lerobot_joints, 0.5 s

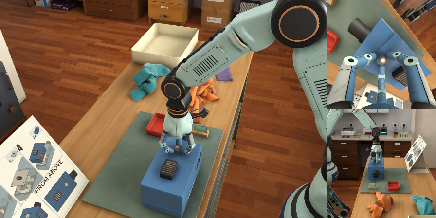R joints -1 16 114 -1 42 -107, 418 7 949, -1 -1 -100, -32 95 0, 30, tips 0 -23 147, 20 11 147, -20 12 147. Torso joints 265. Base. Camera 136 634 1679, 36 -68 -64, -89 -45 -2
{"j1.pos": -1.1, "j2.pos": 16.3, "j3.pos": 113.8, "j4.pos": -0.7, "j5.pos": 41.9, "j6.pos": -106.9, "grip.pos": 21, "thumb_x.pos": 0.0, "thumb_y.pos": -22.8, "thumb_z.pos": 146.6, "index_x.pos": 20.3, "index_y.pos": 10.9, "index_z.pos": 146.7, "middle_x.pos": -19.9, "middle_y.pos": 12.1, "middle_z.pos": 146.7, "t1.pos": 265.2, "forward.pos": 0.0, "left.pos": 0.0, "turn_left.pos": 0.0}

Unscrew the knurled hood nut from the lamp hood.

{"j1.pos": -1.0, "j2.pos": 16.3, "j3.pos": 113.8, "j4.pos": -0.4, "j5.pos": 41.9, "j6.pos": -44.0, "grip.pos": 21, "thumb_x.pos": 0.0, "thumb_y.pos": -23.1, "thumb_z.pos": 146.6, "index_x.pos": 20.2, "index_y.pos": 11.9, "index_z.pos": 146.7, "middle_x.pos": -20.4, "middle_y.pos": 11.9, "middle_z.pos": 146.7, "t1.pos": 265.2, "forward.pos": 0.1, "left.pos": 0.0, "turn_left.pos": 0.0}
